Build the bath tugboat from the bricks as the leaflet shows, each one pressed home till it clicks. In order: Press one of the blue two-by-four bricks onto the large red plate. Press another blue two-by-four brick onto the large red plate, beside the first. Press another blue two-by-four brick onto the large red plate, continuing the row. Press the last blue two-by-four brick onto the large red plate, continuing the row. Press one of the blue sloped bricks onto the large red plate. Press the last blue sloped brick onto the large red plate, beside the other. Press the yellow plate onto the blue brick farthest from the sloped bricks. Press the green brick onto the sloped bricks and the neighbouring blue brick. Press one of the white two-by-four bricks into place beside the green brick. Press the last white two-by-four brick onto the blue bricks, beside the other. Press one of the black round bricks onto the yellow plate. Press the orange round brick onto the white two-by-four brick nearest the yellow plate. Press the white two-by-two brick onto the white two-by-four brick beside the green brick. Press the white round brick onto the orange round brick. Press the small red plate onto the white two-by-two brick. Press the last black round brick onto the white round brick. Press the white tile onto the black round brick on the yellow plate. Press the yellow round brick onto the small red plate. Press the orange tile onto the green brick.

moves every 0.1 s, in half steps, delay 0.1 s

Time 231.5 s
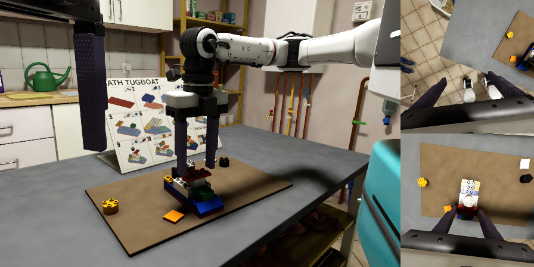C515 R496558388500600500580500560055e557493431 L465524304500600500530500595128e473462229

R516458546500512500500
R526476573500520500500
R536498593500526500500
R539518602500528500500
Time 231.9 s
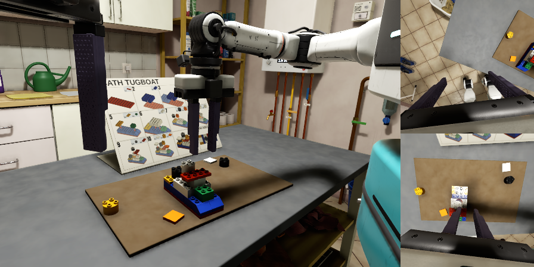C515 R500551400500600500586500550038e565490433 L465524304500600500530500595128e473462229

R538530605500528500500
R538538605500528500500
R537544603500530500500
R538546601502528499500
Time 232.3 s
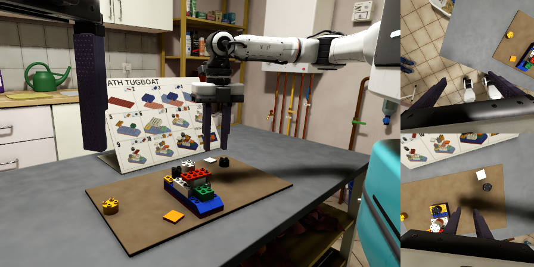C515 R509558423500600499595500531038e581491434 L465524304500600500530500595128e473462229

R535546595502526499500
R528542576502522499500
R522534557501516502500
R511522535501508502500
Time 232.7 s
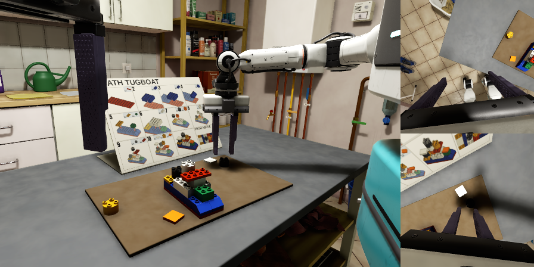C515 R515567441500600499599500513038e589492434 L465524304500600500530500595128e473462229

R506514518502504499500
R500506504502502499500
R500502500
hold
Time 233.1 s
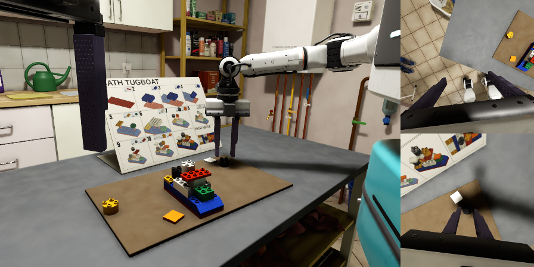C515 R516570445500600500600500510038e590492434 L465524304500600500530500595128e473462229

hold
R500510500
R500518500
R500516500
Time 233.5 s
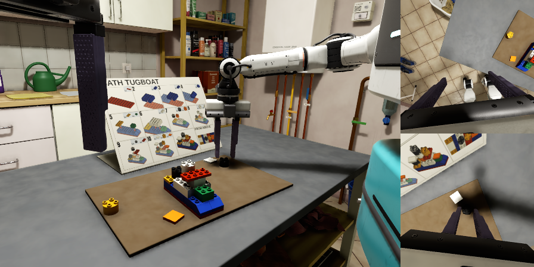C515 R517571445500600500600500510038e590492434 L465524304500600500530500595128e473462229

R500510500
hold
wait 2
R499500498500500500462
hold
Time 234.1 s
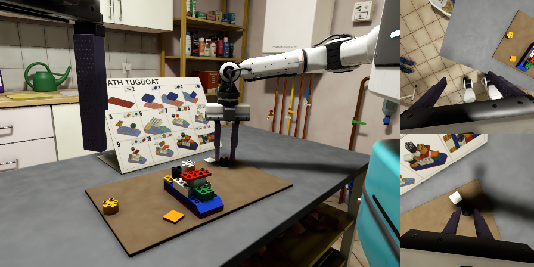C515 R517573445500600500600500510038e590492434 L465524304500600500530500595128e473462229

R500500500
hold
hold
hold
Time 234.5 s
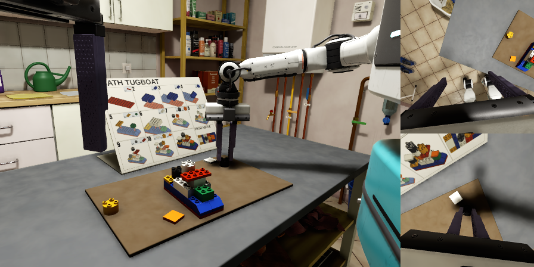C515 R517573445500600500600500510025e590492434 L465524304500600500530500595128e473462229

R498490497
R495472491500498500500
R487458473500492500500
R473450451500484500500e484490505
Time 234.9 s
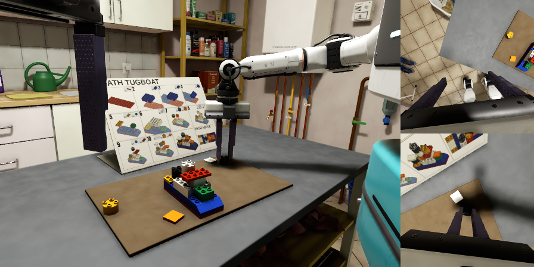C515 R516570444500600500599500511025e590492434 L465524304500600500530500595128e473462229

R462446432500478500500e473490505
R459446422500476500500
R459448418499474498500
R458450416497474499500
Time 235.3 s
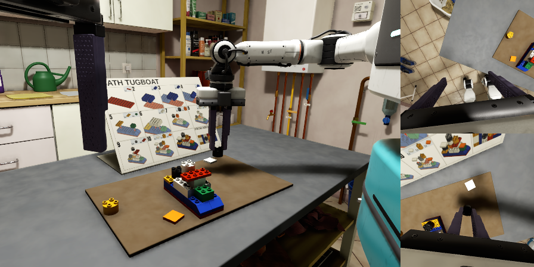C515 R509559430500600501597500525025e584490434 L465525304500600500530500595128e473462229

R457454414498474501500
R458462416500474500500
R457472419500474500500
R458484420497476499500e432492491
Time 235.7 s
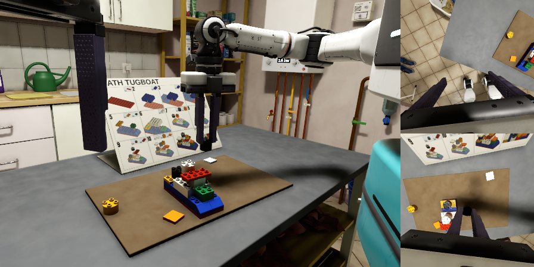C515 R500549412500600501590500544025e571490434 L465524304500600500530500595128e473462229

R464496431498480501500e442492488
R470508445500484500500
R481514463500488500500
R491512480498494501500
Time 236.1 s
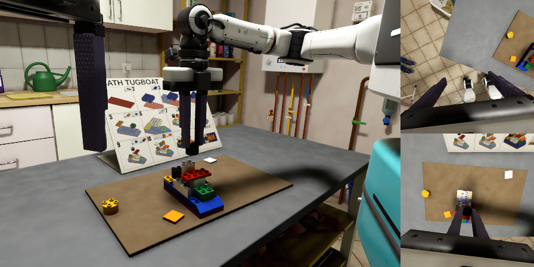C515 R492548397500600501582499557025e558489431 L465524304500600500530500595128e473462229

R498508492
hold
hold
hold
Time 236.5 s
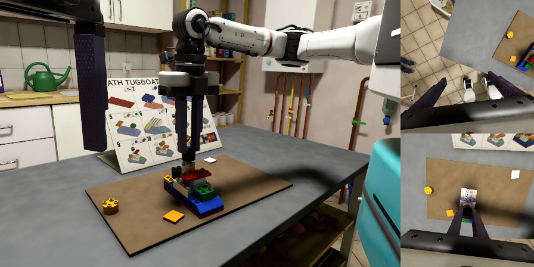C515 R491549394500600500580500559025e556490431 L465524304500600500530500595128e473462229

R499506498500498500500
R501512497
R502510499
R502506503
R499504505
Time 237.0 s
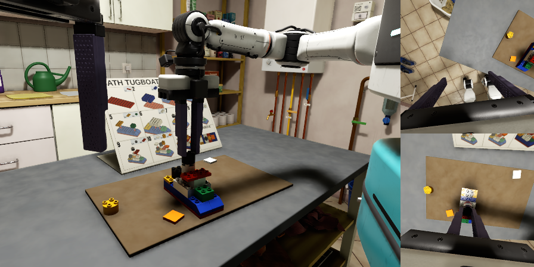C515 R491551394500600500580500560025e556490431 L465524304500600500530500595128e473462229

R496502505
R497502499
R501504495
R501518495
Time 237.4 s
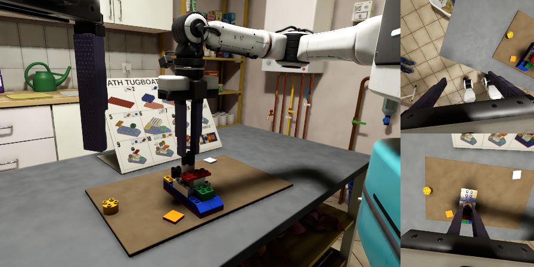C515 R491551394500600500580500560025e556490430 L465524304500600500530500595128e473462229

R502530499
R502528499
hold
R502526499499500498500
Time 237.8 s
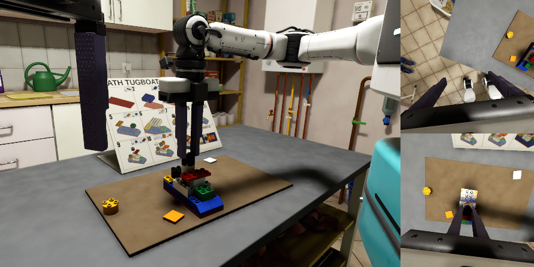C515 R491552394499600500580500560025e557491431 L465524303500600500530500595128e473462229

hold
R502524499
R502514499
R502502499499500498510
R502500499499500498509
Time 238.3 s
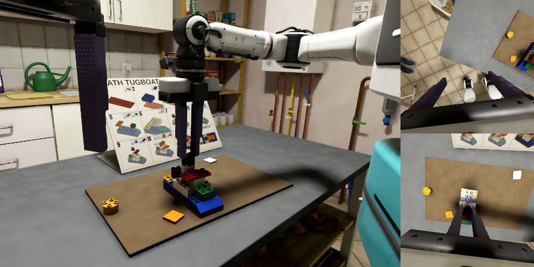C515 R491552394499600501580500560025e557491431 L465525304500600500530500595128e473462229

hold
hold
R500498500
R498486501
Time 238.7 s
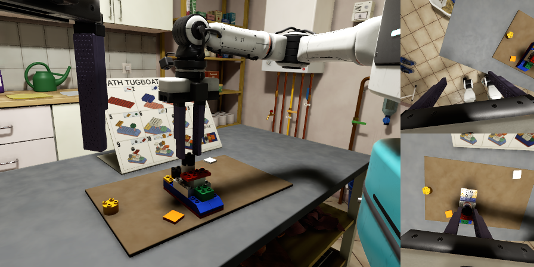C515 R491552394500600500580500560034e557491431 L465524304500600500530500595128e473462229

R500472504500500500510
R507472524500498500500
R512480548500496500500
R518494575500492500500
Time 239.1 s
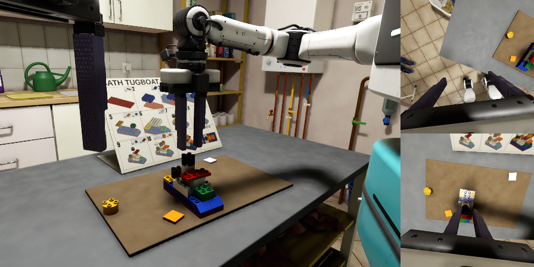C515 R492547398500600500579500561040e558489431 L465524304500600500530500595128e473462229

R525508594500490500500
R528528604500490500500
R528544607500490500500
R528558607500490500500
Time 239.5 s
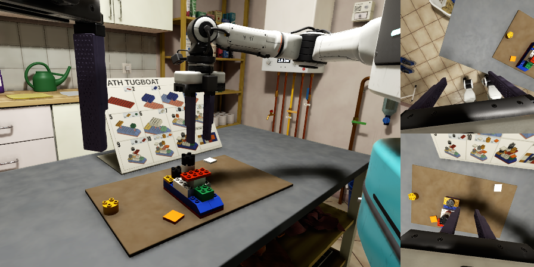C515 R497551418500600499575500566044e569490433 L465524304500600500530500595128e473462229

R527566605502488499500
R526568603502488499500
R523566595503490501500
R520560578503492501500
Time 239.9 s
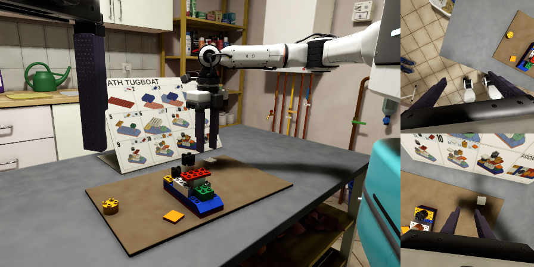C515 R503565441501600499569500572044e577493434 L465524304500600500530500595128e473462229

R515550558501494502500
R509532534
R503516517e498494501
R500506504e500494500
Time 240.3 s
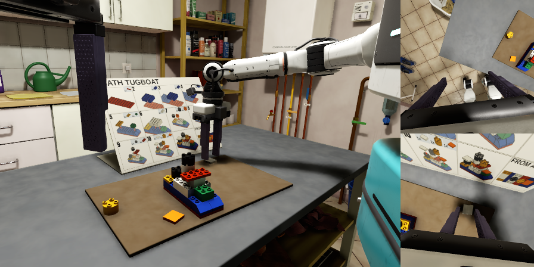C515 R506574452500600499567501575044e578495434 L465524304500600500530500595128e473462229

hold
hold
hold
R498510501
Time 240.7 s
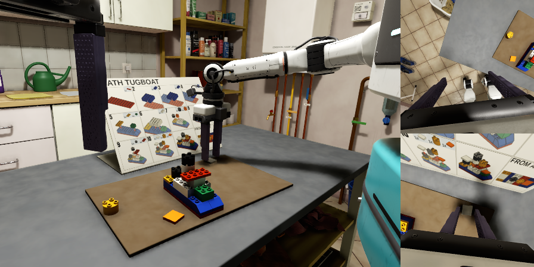C515 R506575452500600500567500575044e578494434 L465524304500600500530500595128e473462229

R500518500
R500516500
R500510500
hold
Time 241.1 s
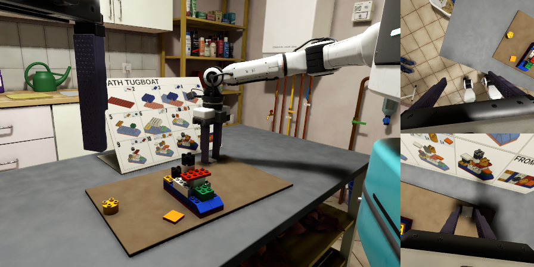C515 R506577452500600500567500575044e577495434 L465524304500600500530500595128e473462229

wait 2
R500498500500500500460
R500500500500500500460
R500500500500500500460
R500500500500500500463
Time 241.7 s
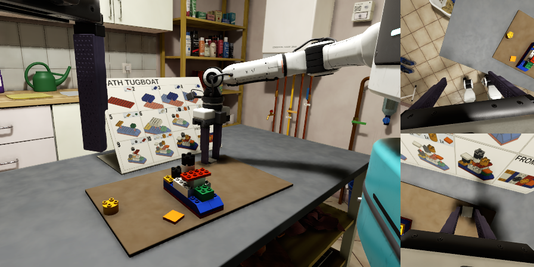C515 R506578452500600500567500575038e577495434 L465524304500600500530500595128e473462229

hold
hold
R499494498
R499482498
R494468485
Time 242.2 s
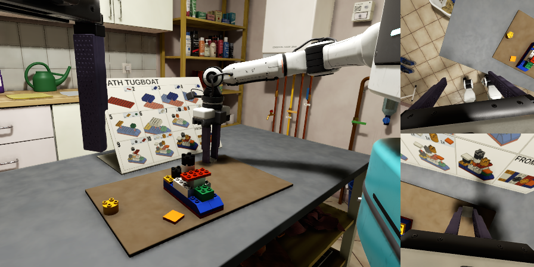C515 R505577452500600500567500575031e577495434 L465524304500600500530500595128e473462229

R484460465500504500500
R470456437500508500500
R457456411499510498500
R453458396499512498500
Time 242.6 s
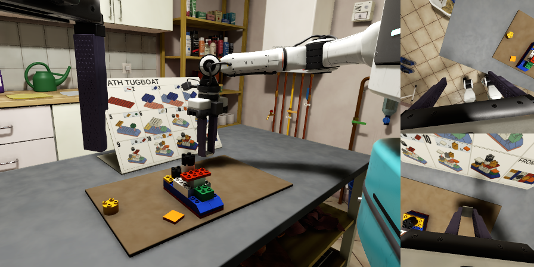C515 R502569444499600500569500573031e576493434 L465524304500600500530500595128e473462229

R450460390500514500500
R450470390500512500500e442492492
R450480395497512499500
R458494409497512499500
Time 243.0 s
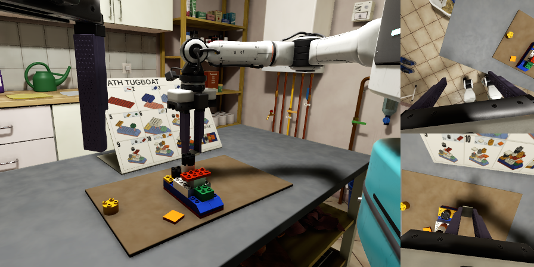C515 R490560418500600501576499565031e566493433 L465524304500600500530500595128e473462229

R467506429498510501500
R479512452
R488512472500502500500
R496510489
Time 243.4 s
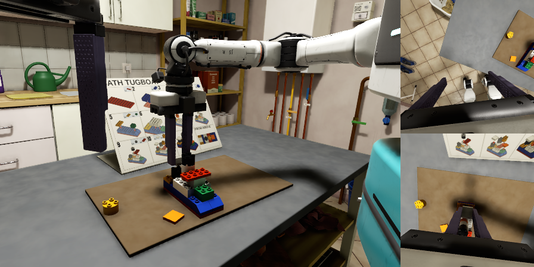C515 R484561404500600500580500561031e555493430 L465524304500600500530500595128e473462229

R499504498
hold
hold
hold
R499506498
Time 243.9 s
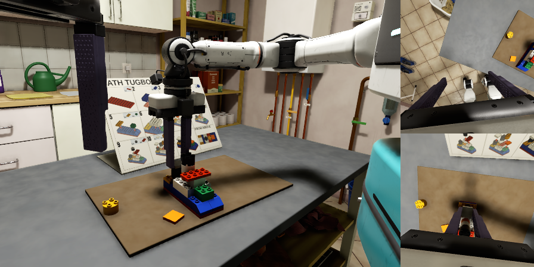C515 R484562404500600500580500560031e554494430 L465524304500600500530500595128e473462229

R501512497
R502510499
R502506503
R499504505
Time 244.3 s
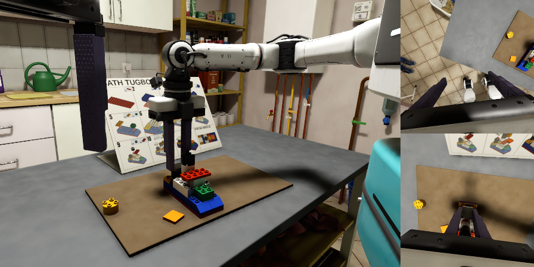C515 R484564403500600500580500560031e554495429 L465524304500600500530500595128e473462229

R496502505
R497502499
R500504496
R500514496
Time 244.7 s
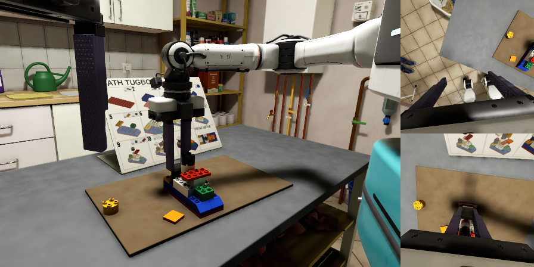C515 R484564404501600500580499560031e554495429 L465524304500600500530500595128e473462229

R501522497498500501500
R502522499
hold
hold
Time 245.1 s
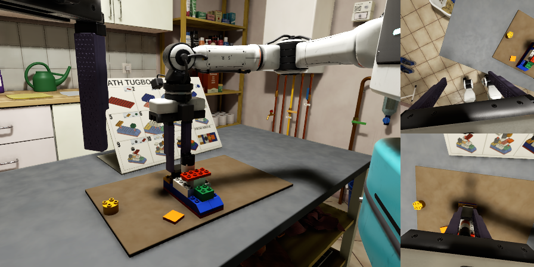C515 R484565404500600500580500560031e554495430 L465524304500600500530500595128e473462229

R502510499
R501502497499500498510
R501500497499500498509
hold
hold
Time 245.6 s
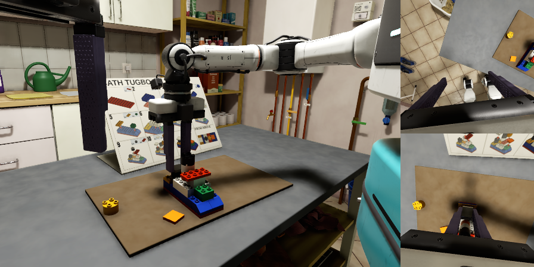C515 R484565404500600500580500560031e554495429 L465525304500600500530500596128e473462229

R500496500
R500482500
R496468498
R482470485500496500500
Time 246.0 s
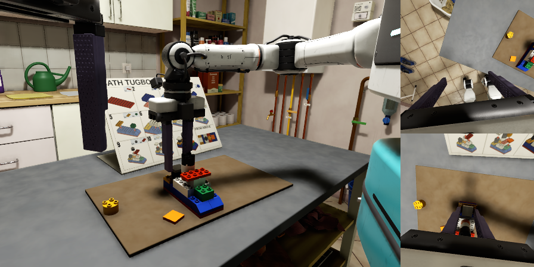C515 R484564404500600500580500560040e554495429 L465524304500600500530500595128e473462229

R467482471500490500500
R448496454500486500500
R433506442500484500497
R427516434500482500500e420500454
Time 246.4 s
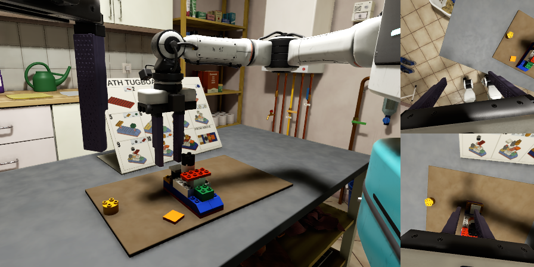C515 R479559399500600500577500564040e546494426 L465524304500600500530500595128e473462229

R424522433501480502500
R428526436501482502500
R434530439499482503500
R446530451499486503500
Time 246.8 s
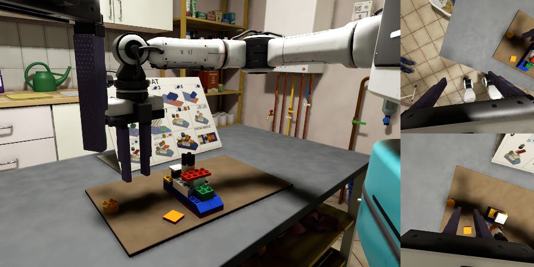C515 R461564383501600500566499575037e529495414 L465524304500600500530500595128e473462229

R458526464501490502500
R474518480501494502500
R488510491
R496506498
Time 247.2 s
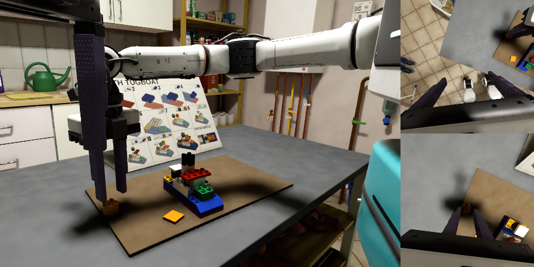C515 R452569375501600500560499580037e520497405 L465524304500600500530500595128e473462229

hold
R500500500
hold
R500500500500498500500
R500510500
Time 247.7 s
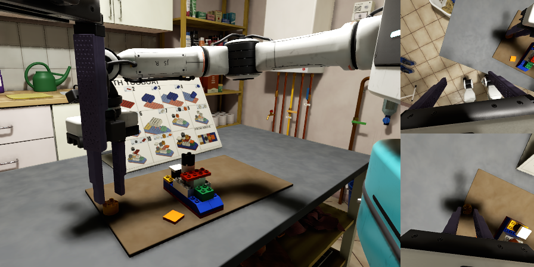C515 R452570374500600500560500580037e520498405 L465524304500600500530500595128e473462229

R500520500
R500516500
R498508501
hold
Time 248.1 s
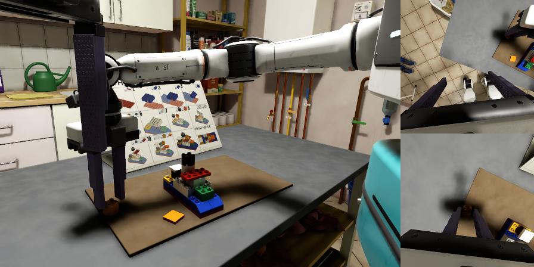C515 R452572374500600500559500581037e520499404 L465524304500600500530500595128e473462229

hold
hold
R503500501500500500463
hold
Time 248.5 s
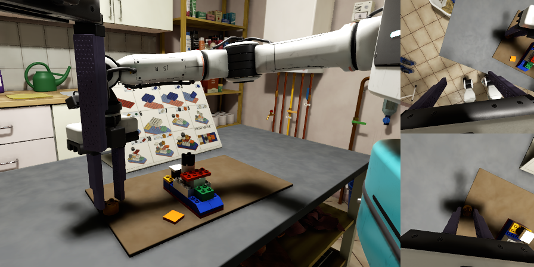C515 R451573374500600500559500581037e520499404 L465524304500600500530500595128e473462229

R500500500
hold
hold
hold
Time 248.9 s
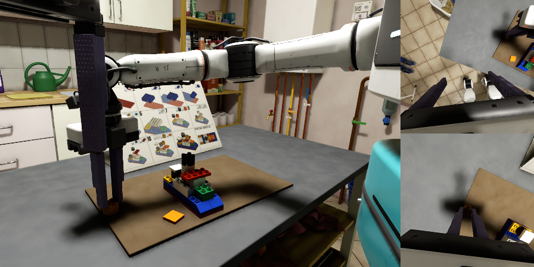C515 R451573374500600500559500581025e520499404 L465524304500600500530500595128e473462229

R504490502500502500500
R511472503
R528452509500506500500
R554436513500510500500
R574426519499514498500
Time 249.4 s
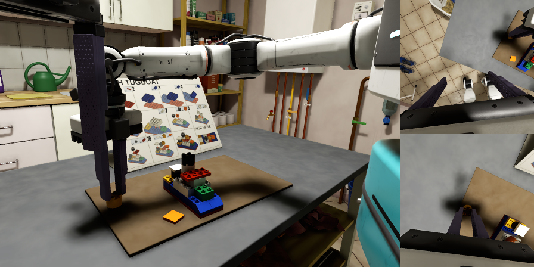C515 R454567375500600501561500579025e522497408 L465524304500600500530500595128e473462229

R588422523499516498500
R593424524499516498500
R593430524499516498500
R590444524498516497500
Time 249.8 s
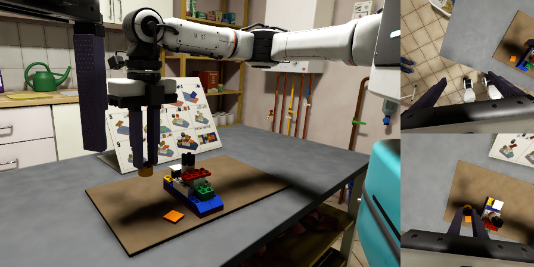C515 R470553379499600500568501573025e536490420 L465524304500600500530500595128e473462229

R588462523498516497500
R578486519501514497500
R563512516501512497500
R541532511499508498500
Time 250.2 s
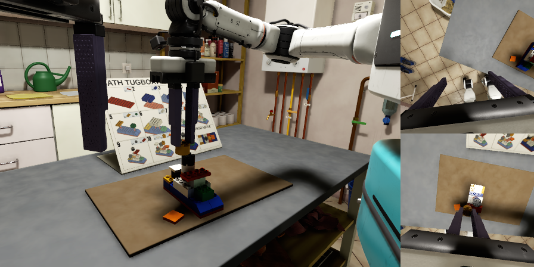C515 R490542385499600500577501564025e551487429 L465524304500600500530500595128e473462229

R522548506499504498500
R508544502
R503526501
R500510500
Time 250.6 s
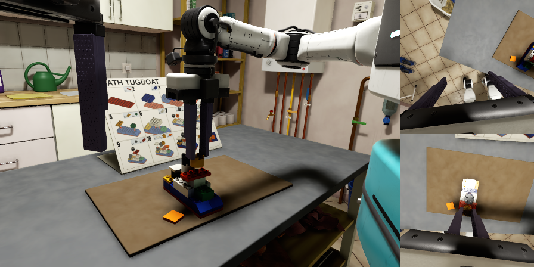C515 R496550387500600500579500561025e557491431 L465524304500600500530500595128e473462229

hold
hold
hold
R497508502
R494514506
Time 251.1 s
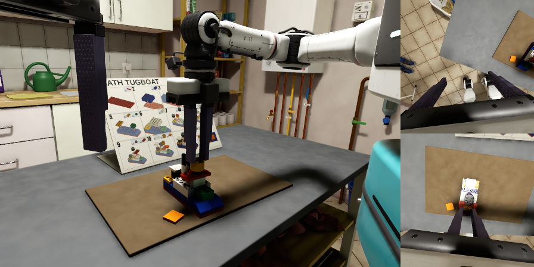C515 R497552387500600500579500561025e557491431 L465524304500600500530500595128e473462229

R497512506
R500506504
R499504503
R497502502
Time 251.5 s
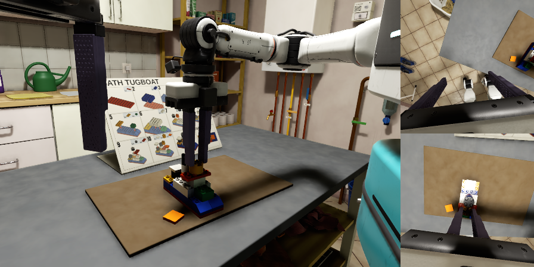C515 R496554388500600500579500561025e557492431 L465524304500600500530500595128e473462229

R497502499
R500504496
R501518497
R500530500
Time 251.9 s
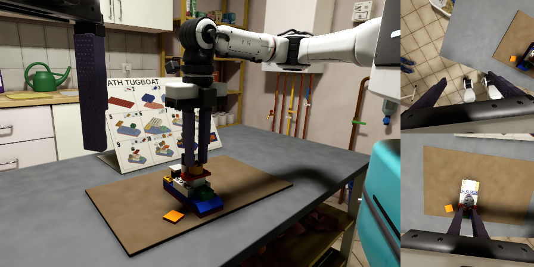C515 R496555388500600501580500561025e557492431 L465524304500600500530500595128e473462229

R500528500
hold
R500526500
hold
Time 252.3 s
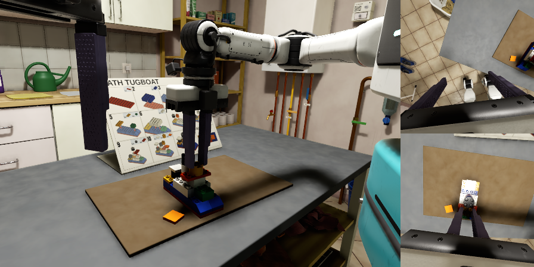C515 R496556388499600501579500561025e557493431 L465524304500600500530500595128e473462229

R500524500
R500514500
R500502500499500498510
R500500500499500498509
hold
